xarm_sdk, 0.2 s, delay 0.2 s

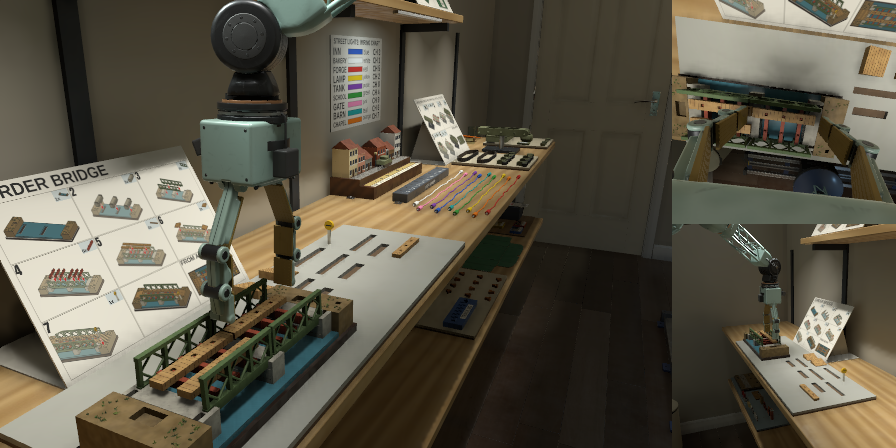R 904 426 116, 1 3 -100, -2 -100 -4, 136. Camera 490 1019 430, 42 -86 -29, -90 -44 0
arm.set_servo_cartesian([903.9, 425.7, 115.5, -178.0, -0.4, -0.9])
arm.set_gripper_position(659)

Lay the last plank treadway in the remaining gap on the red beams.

arm.set_servo_cartesian([898.9, 364.1, 141.5, -178.0, -0.2, -0.9])
